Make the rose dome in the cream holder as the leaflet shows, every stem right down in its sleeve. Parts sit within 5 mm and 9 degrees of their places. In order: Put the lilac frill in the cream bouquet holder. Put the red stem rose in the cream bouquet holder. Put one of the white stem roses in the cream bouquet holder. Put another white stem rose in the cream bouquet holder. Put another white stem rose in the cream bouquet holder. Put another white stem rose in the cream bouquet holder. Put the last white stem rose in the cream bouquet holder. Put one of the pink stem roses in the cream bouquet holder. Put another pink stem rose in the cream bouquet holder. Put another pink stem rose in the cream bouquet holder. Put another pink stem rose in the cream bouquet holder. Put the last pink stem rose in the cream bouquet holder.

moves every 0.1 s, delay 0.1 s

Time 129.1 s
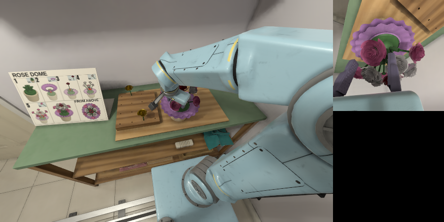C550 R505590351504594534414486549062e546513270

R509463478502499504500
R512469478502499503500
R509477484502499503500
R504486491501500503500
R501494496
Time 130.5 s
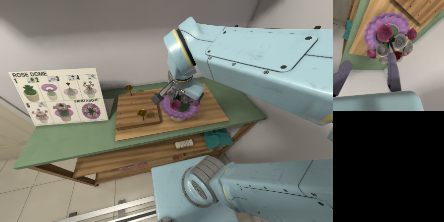C550 R510570339496593537415477547072e559517253

done
